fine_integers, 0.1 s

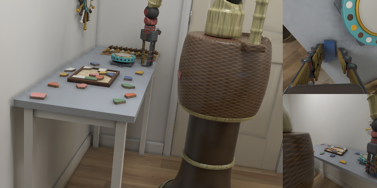R 278 -480 30, 0 0 -100, 67 -74 0, 39. Base. Camera 601 1467 457, -15 -94 -30, -99 13 10
27755,-47999,2992,-29317,-11259,1,3888,0,0,0

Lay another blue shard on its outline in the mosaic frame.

27781,-48042,2648,-29378,-11284,-46,2389,2,20,2
